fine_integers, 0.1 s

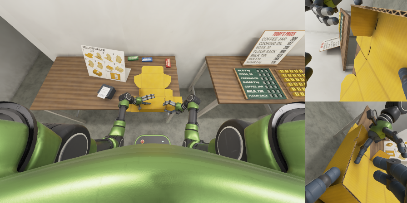R 397 -110 95, 15 93 -34, 54 21 81, 48, tips 0 -33 145, 12 33 146, -12 33 146. L 470 14 86, 20 -95 -25, -6 24 -97, 126, tips 0 74 146, 12 -73 147, -12 -73 146. Base. Head 0 66. Camera 88 -2 910, 41 0 -91, 0 -100 0
39712,-10964,9546,-8159,-22706,-16670,4837,0,-3251,14541,1152,3296,14649,-1151,3295,14649,46970,1383,8594,-2540,23762,-18476,12610,0,7375,14589,1151,-7325,14652,-1152,-7288,14634,0,0,0,7,11516

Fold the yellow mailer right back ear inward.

39845,-10904,9416,-8167,-22735,-16643,4912,0,-3351,14541,1152,3329,14653,-1151,3329,14653,46696,1572,7611,-2634,23433,-18619,12610,0,9926,13081,1151,-7316,14660,-1152,-7279,14641,-12,0,3,1,11514
